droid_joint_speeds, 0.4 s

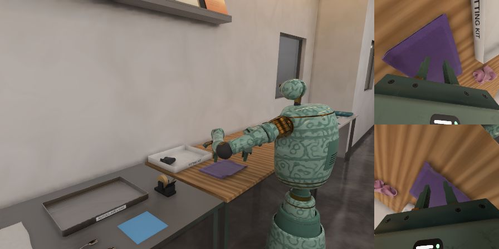R joints 74 -8 -89 95 110 -143 103, 374 74 105, 27 -20 -94, -73 59 -34, 33. L joints 61 53 -62 108 92 -90 -53, 507 233 103, 26 -20 -94, 73 -60 33, 33. Torso joints 323. Base. Camera -494 1449 706, 71 -67 -22, -69 -73 -1

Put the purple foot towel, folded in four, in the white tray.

[0.09, -0.10, 0.10, -0.31, 0.11, 0.26, 0.33, 0.67, 0.29, -0.37, -0.10, -0.50, 0.35, -0.42, -0.61, 0.66, 0.000, 0.000, 0.000, 0.000]
